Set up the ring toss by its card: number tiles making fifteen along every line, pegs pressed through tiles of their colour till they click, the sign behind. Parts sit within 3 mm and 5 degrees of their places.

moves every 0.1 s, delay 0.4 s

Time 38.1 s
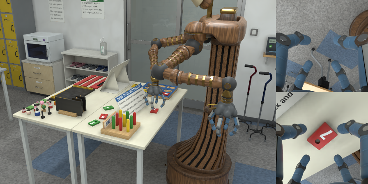C521 R538733770500600500595500469102t500439679i561500679m500561679r439500679e546621866 L624690585500600500420500560080t500549679i549500679m500450679r450500679e537618642

hold
R501501501t500503500i497500500m500497500r503500500
R501510500t500505500i495500500m500495500r505500500
R502519498t500505500i495500500m500495500r505500500
R502521498t500505500i495500500m500495500r505500500
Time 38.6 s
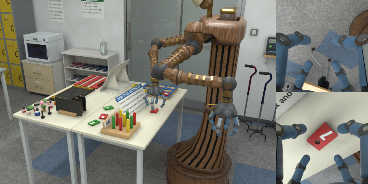C521 R538733770500600500595500469102t500439679i561500679m500561679r439500679e546621866 L624690585500600500420500560080t500549679i549500679m500450679r450500679e537618642

R502517499t500505500i495500500m500495500r505500500e501509493
R501511500t500505500i495500500m500495500r505500500
R501506501t500505500i495500500m500495500r505500500
R501502501t500505500i495500500m500495500r505500500
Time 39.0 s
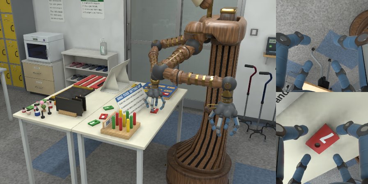C521 R538740770501600500595499469091t500445679i556500679m500556679r444500679e547626864 L624690585500600500420500560080t500549679i549500679m500450679r450500679e537618642

Rt500505500i495500500m500495500r505500500
Rt500505500i495500500m500495500r505500500
Rt500505500i500500499m500495500r500500499
Rt500505500i501500500m500495500r500500499
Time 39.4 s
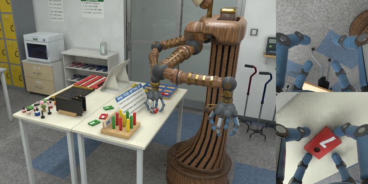C521 R538744770500600500595500469079t500451679i550500679m500550679r450500679e547627863 L624690585500600500420500560080t500549679i549500679m500450679r450500679e537618642

Rt500505500m500495500
Rt500505500m500495500r499500500
Rt500505500m500495500
Rt500505500m500495500
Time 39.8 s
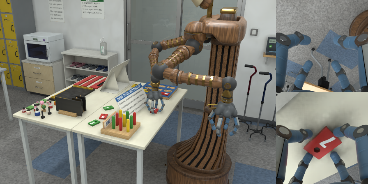C521 R538744770500600500595500469066t500458679i550500679m500544679r450500679e547627863 L624690585500600500420500560080t500549679i549500679m500450679r450500679e537618642

Rt500505500m500495500
Rt500501500i499500500m500499500
Rt500503498i494500498m500495497r505500499
Rt500506497i489500497m500490496r509500498
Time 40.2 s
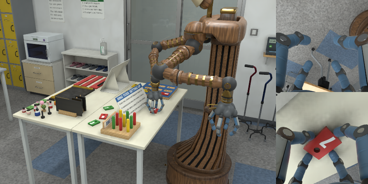C521 R538744770500600500595500469054t500464679i550500679m500538679r449500679e547627863 L624690585500600500420500560080t500549679i549500679m500450679r450500679e537618642

Rt500508496i488500496m500487495r512500497
Ri489500497
R502498501t500507497
R503492507500502500500
R504483516500505500500
R506472530500510500500
R508466542500514500500e508478544
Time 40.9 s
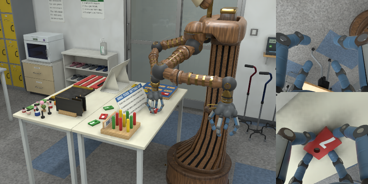C521 R538744770500600500595500469051t500466678i548500678m500536678r451500678e547627863 L624690585500600500420500560080t500549679i549500679m500450679r450500679e537618642

R510472554500518500500e514480551
R512483561500520499500e522487557
R513492563500521499500e528493557
R513497563501522499500e531494554
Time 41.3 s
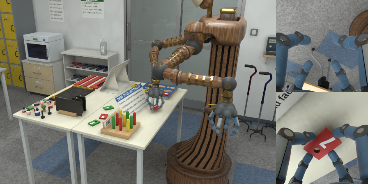C521 R540735779500600500591500459051t500466678i548500678m500536678r451500678e550621877 L624690585500600500420500560080t500549679i549500679m500450679r450500679e537618642

R513500563501522499500e535495552
R512500563501521500500e539495550
R512500563501521500500e543495548
R513500563500521499500e547493546
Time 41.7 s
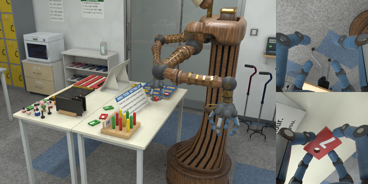C521 R545728805500600499574500433051t500466678i548500678m500536678r451500678e562616903 L624689586500600500420500560080t500549679i549500679m500450679r450500679e537618642

R513499562500521499500e549492542
R513500562501521500500e549490537
R512500562501521500500
R512499562500521500500
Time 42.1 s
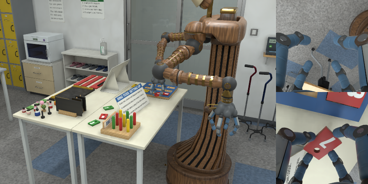C521 R550728833500600500548500412051t500466678i548500678m500536678r451500678e583614926 L624690585500600500420500560080t500549679i549500679m500450679r450500679e537618642

R513500562500521500500
R513500563501521499500e550488521
R512500563501520499500e546488516
R511500562501520500500e547489514
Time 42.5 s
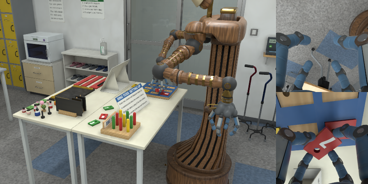C521 R555728860500600499518500402051t500466678i548500678m500536678r451500678e607610942 L624690585500600500420500560080t500549679i549500679m500450679r450500679e537618642

R512501558501520500500e542492510
R511502553501518500500e536494507
R508504541500514500500e525497504
R506504527500509500500
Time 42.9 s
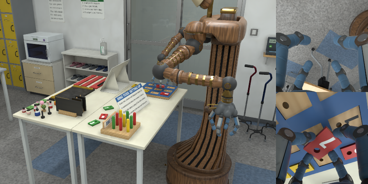C521 R561729888501600500486500401051t500466678i548500678m500536678r451500678e630605950 L624690585500600500420500560080t500549679i549500679m500450679r450500679e537618642

R503503514501504500500
R501502505
R501501501
hold
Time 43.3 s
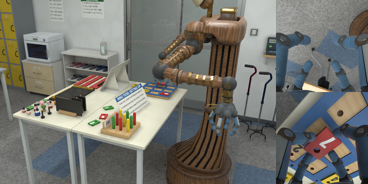C521 R565730907500600499463500407051t500466678i548500678m500536678r451500678e641603951 L624690585500600500420500560080t500549679i549500679m500450679r450500679e537618642

hold
hold
R502505500500501500500
R502510500
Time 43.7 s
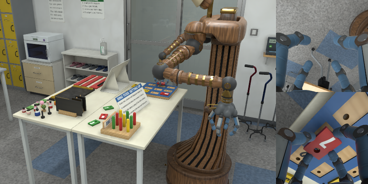C521 R565731911501600500460500408051t500466678i548500678m500536678r451500678e642604952 L624690585500600500420500560080t500549679i549500679m500450679r450500679e537618642

R502511501
R502509501
R502506500
R501504500
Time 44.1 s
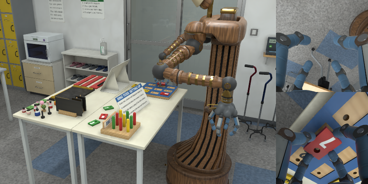C521 R565733911501600500459501409051t500466678i548500678m500536678r451500678e642606951 L624690585500600500420500560080t500549679i549500679m500450679r450500679e537618642

hold
hold
hold
R501501501t500503499i495500499m500494498r506500499
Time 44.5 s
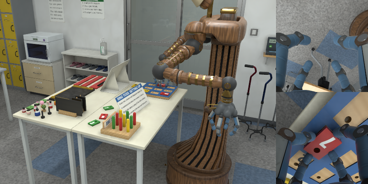C521 R566736911501600500459501409051t500466678i548500678m500536678r451500678e642608951 L624690585500600500420500560080t500549679i549500679m500450679r450500679e537618642

R501502501t500501500i499500500m500499500r501500500
Rt500499500i501500500m500501500r499500500
R501501500t500499500i501500500m500502500r498500500
R501500500t500498500i502500500m500502500r498500500
R501497500t500497500i503500500m500503500r497500500
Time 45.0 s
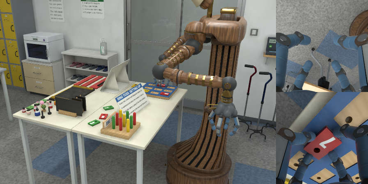C521 R566737911501600500459501409052t500465679i549500679m500537679r451500678e642608951 L624690585500600500420500560080t500549679i549500679m500450679r450500679e537618642

R501491500t500487500i509500500m500513500r490500500
R500485501t500482500i513500500m500517500r486500500
R494486502t500481500i516500500m500519500r484500500
R487490503500499500500t500488500i510500500r491500500
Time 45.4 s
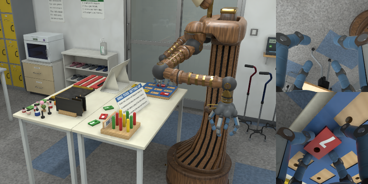C521 R566737911501600500459501409056t500463679i550500679m500539679r449500678e642609951 L624690585500600500420500560080t500549679i549500679m500450679r450500679e537618642

R473495506i503500500r497500500e477498497
R459498509499499500500i498500500r502500500e468501495
R449500510i496500500r503500500e461507492
R443500512500498501500i496500500r504500500e457511489
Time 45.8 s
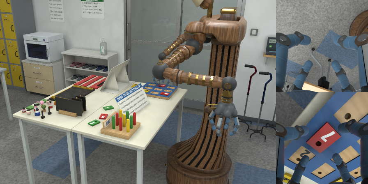C521 R563731912501600501460501408098t500441679i567500679m500559679r432500679e641605951 L624690585500600500420500560080t500549679i549500679m500450679r450500679e537618642

R441500513i496500500r505500500e457511487
R441499513501499501500e455511484
R441499513501498501500e454513481
R441500512e457513479
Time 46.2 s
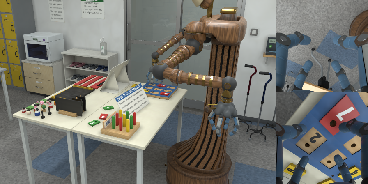C521 R544731916501600499461500408102t500439679i564500679m500561679r434500679e629606949 L624690585500600500420500560080t500549679i549500679m500450679r450500679e537618642

R444501512e456514476
R449502512501499501500e461514475
R462504509e469513478
R475505506501499502500e479510484
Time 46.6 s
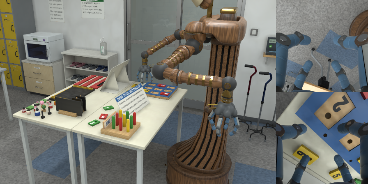C521 R514731922501600499464500407102t500439679i562500679m500561679r438500679e604613940 L624690585500600500420500560080t500549679i549500679m500450679r450500679e537618642

R488503504
R497501503
R501501501
hold
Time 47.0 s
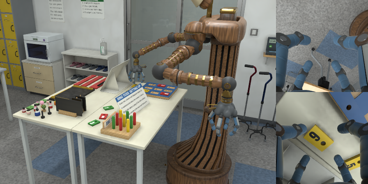C521 R496733925501600499465500406102t500439679i561500679m500561679r438500679e590618931 L624690585500600500420500560080t500549679i549500679m500450679r450500679e538618642

R502500500500500500500
hold
R501501500t500503500i497500500m500498500r502500500
R501510500t500505500i495500500m500495500r505500500
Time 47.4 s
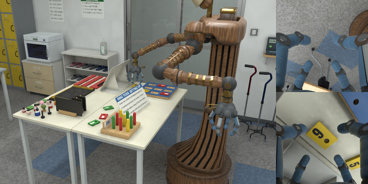C521 R495733926500600500465500406102t500439679i561500679m500561679r438500679e590619930 L624690585500600500420500560080t500549679i549500679m500450679r450500679e538618642

R501519501t500505500i495500500
R502521501t500505500i495500500m500495500r505500500
R501517501t500505500i495500500m500495500r505500500
R501512500t500505500i495500500m500495500r505500500
R501506500t500505500i495500500m500495500r505500500
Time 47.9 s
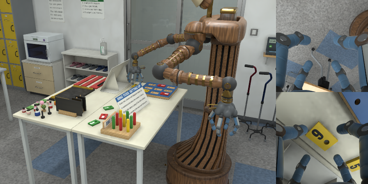C521 R495738926500600500466500406094t500444679i558500679m500557679r442500679e589622929 L624690585500600500420500560080t500549679i549500679m500450679r450500679e538618642

Rt500505500i495500500m500495500r505500500
Rt500505500i495500500m500495500r505500500
Rt500500499i495500500m500501500r504500500
Rt500499500i495500500m500501500r504500500
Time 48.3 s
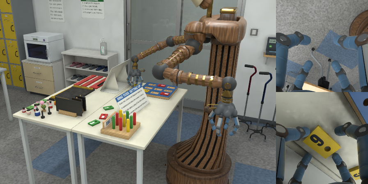C521 R495744926500600500465500406084t500449679i552500679m500552679r447500679e588626927 L624690585500600500420500560080t500549679i549500679m500450679r450500679e538618642

Ri495500500r504500500
Ri495500500r504500500
Ri495500500r504500500
Ri495500500r504500500
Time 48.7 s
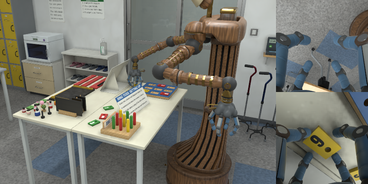C521 R495744926500600500465500406081t500451679i546500679m500551679r453500679e588626927 L624690585500600500420500560080t500549679i549500679m500450679r450500679e538618642

Ri495500500r504500500
Ri495500500r504500500
Ri495500500r504500500
Ri494500500r504500500
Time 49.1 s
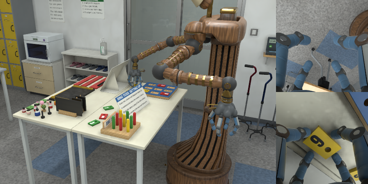C521 R495744926500600500465500406081t500451679i540500679m500551679r458500679e588626927 L624690585500600500420500560080t500549679i549500679m500450679r450500679e538618642

Ri499500500r505500500
Rt500504499i496500498m500496499r503500499
Rt500507498i492500496m500491498r507500497
R503499500t500509497i487500494m500487496r511500495e499497500
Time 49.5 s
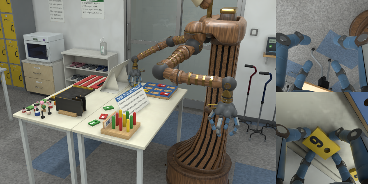C521 R495744926500600500465500406081t500450679i535500679m500551679r462500679e588626927 L624690585500600500420500560080t500549679i549500679m500450679r450500679e538618642

R508492499500503500500e503491505
R515483497500507500500e510486512
R528472494500514500500r511500496e524476522
R541466490500520500500e535470528
R552470488499524500500e541472528
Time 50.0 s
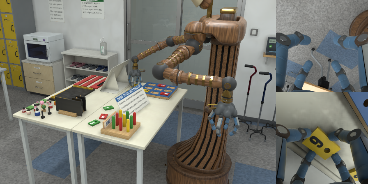C521 R496743926500600500464500407077t500453679i534500678m500549678r463500678e589624928 L624690585500600500420500560080t500549679i549500679m500450679r450500679e538618642

R558481485499528500500e542480524
R560492484499529499500e543488520
R560498485498529499500e540493516
R560500485498530499500e541494514
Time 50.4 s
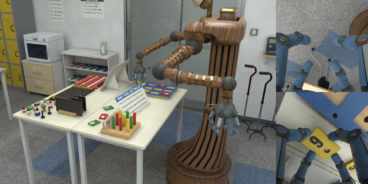C521 R512730921499600501439500421077t500453679i534500678m500549678r463500678e604612940 L624690585500600500420500560080t500549679i549500679m500450679r450500679e538618642

R561500485499530499500
R561500484499529499500
R560500484499529499500
R560501485499529499500e547507505
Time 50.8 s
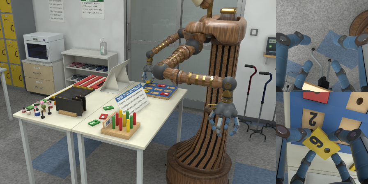C521 R535728915499600501413499450077t500453679i534500678m500549678r463500678e619608946 L624690585500600500420500560080t500549679i549500679m500450679r450500679e538618642

R559501485499529499500e548506503
R556502486499527499500e548509500
R551503487500524499500e546511498
R539504490500519499500e536513496
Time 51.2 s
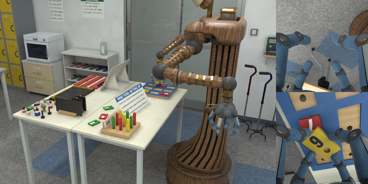C521 R564728907499600501400499499077t500453679i534500678m500549678r463500678e645609951 L624690585500600500420500560080t500549679i549500679m500450679r450500679e537618642

R526505493500513500500e524510496
R514504497499506500500
R505502499499502499500
R502501500
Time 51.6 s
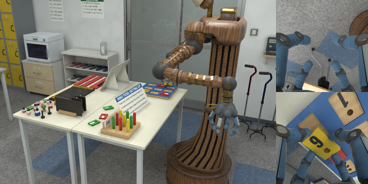C521 R586729901499600501406499535077t500453679i534500678m500549678r463500678e666614950 L624690585500600500420500560080t500549679i549500679m500450679r450500679e537618642

hold
hold
hold
R501505500
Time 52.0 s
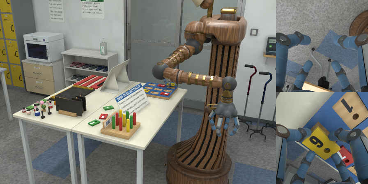C521 R589731900500600500409500541077t500453679i534500678m500549678r463500678e669615950 L624690585500600500420500560080t500549679i549500679m500450679r450500679e537618642

R501510499
R502511499
R502509500
R501506500
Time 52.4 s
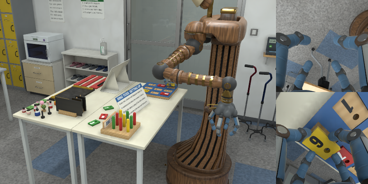C521 R589732900500600500409500540077t500453679i534500678m500549678r463500678e669616950 L624690585500600500420500560080t500549679i549500679m500450679r450500679e537618642

R501504500
hold
hold
Ri489500496m500489497
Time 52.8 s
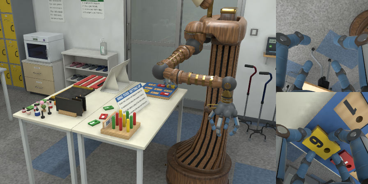C521 R590736900500600500409500540077t500453679i534500678m500549678r463500678e668618949 L624690585500600500420500560080t500549679i549500679m500450679r450500679e537618642

hold
R501500500t500506498i492500497m500492498r508500497
R501501500t500502499i497500499m500497499r503500499
R501502501t500499500i501500500m500501500r499500500
Rt500499500i501500500m500501500r499500500
Rt500498500i502500500m500502500r498500500
Rt500498500i502500500m500502500r498500500
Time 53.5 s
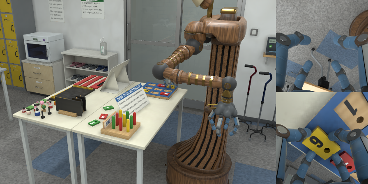C521 R589737900500600500409500540077t500452679i534500679m500549678r463500678e668619949 L624690585500600500420500560080t500549679i549500679m500450679r450500679e537618642

R501497500t500495500i508500500m500505500r492500500
R501491500t500490500i519500500m500511500r482500500
R500486500t500488500i523500500m500513500r480500500
R495486497500499500500t500493500m500508500
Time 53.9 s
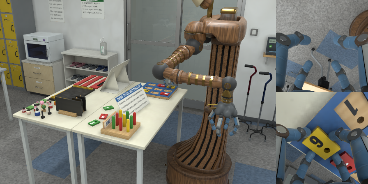C521 R589737900500600500409500540081t500450679i536500679m500551678r461500679e668620949 L624690585500600500420500560080t500549679i549500679m500450679r450500679e537618642

R487490494t500498500m500502500
R474495489500498500500t500501500m500498500
R462499483500497500500m500497500e455510501
R453500478500496500500e444513498
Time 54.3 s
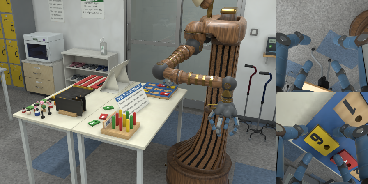C521 R589733900500600500408500540105t500439679i556500679m500563679r443500679e668617950 L624690585500600500420500560080t500549679i549500679m500450679r450500679e537618642

R447499477500496500500e439513494
R445499475500496501500e440512491
R446500474500496501500e440511487
R446500474500496501500e442509484
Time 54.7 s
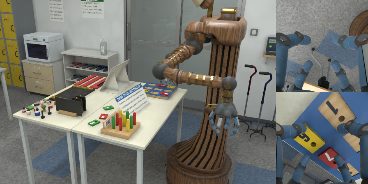C521 R575731894500600500407500537104t500439679i561500679m500562679r439500679e649621950 L624690585500600500420500560080t500549679i549500679m500450679r450500679e537618642

R445499475500495501500
R445499476500495501500
R445500475500496501500
R445499475500496502500e449504472
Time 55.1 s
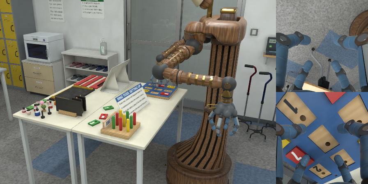C521 R551731883501600500405501531103t500439679i561500679m500561679r439500679e622625944 L624690585500600500420500560080t500549679i549500679m500450679r450500679e537618642

R445499476500496502500e451501470
R445499476500496501500e453502467
R445499475500495501500e455503464
R445499475500495502500e457502461
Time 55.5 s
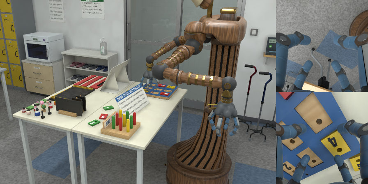C521 R526731871501600500403501525103t500439679i561500679m500561679r439500679e599628933 L624690585500600500420501560080t500549679i549500679m500450679r450500679e537618642

R446500476500496502500e459502458
R449501478500496502500e461502456
R453502480500496502500
R464503485
